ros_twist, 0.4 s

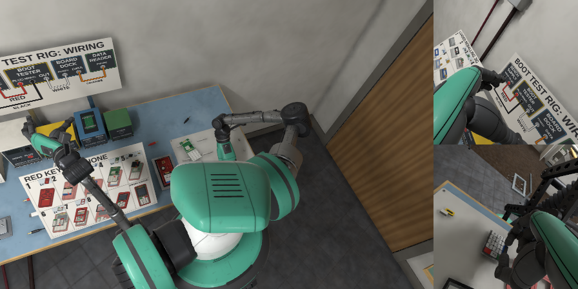R 287 -318 28, -2 0 -100, -98 22 2, 6, tips 18 32 106, 18 61 108, 6 45 63, -10 42 56, -22 42 51. L 540 239 460, 86 -44 -27, -47 -88 -4, 96, tips 15 12 123, 21 -106 124, 4 -106 125, -13 -107 122, -28 -104 102. Base. Camera -147 215 1326, 36 -36 -86, -56 -82 11

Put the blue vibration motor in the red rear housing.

right_twist: {linear: {x: 0.131, y: 0.227, z: 0.002}, angular: {x: 0.00, y: 0.05, z: -0.04}}
right_gripper: {position: 0.000}
right_thumb: {thumb_x: 0.000, thumb_y: 0.000, thumb_z: 0.000}
right_index: {index_x: 0.000, index_y: 0.000, index_z: 0.000}
right_middle: {middle_x: 0.000, middle_y: 0.000, middle_z: 0.000}
right_ring: {ring_x: 0.001, ring_y: 0.004, ring_z: -0.002}
right_little: {little_x: 0.000, little_y: 0.000, little_z: 0.000}
left_twist: {linear: {x: 0.000, y: 0.000, z: 0.000}, angular: {x: 0.00, y: 0.00, z: 0.00}}
left_gripper: {position: 0.096}
left_thumb: {thumb_x: 0.000, thumb_y: 0.000, thumb_z: 0.000}
left_index: {index_x: 0.000, index_y: 0.000, index_z: 0.000}
left_middle: {middle_x: 0.000, middle_y: 0.000, middle_z: 0.000}
left_ring: {ring_x: 0.000, ring_y: 0.000, ring_z: 0.000}
left_little: {little_x: 0.000, little_y: 0.000, little_z: 0.000}
cmd_vel: {linear: {x: 0.000, y: 0.000}, angular: {z: 0.000}}
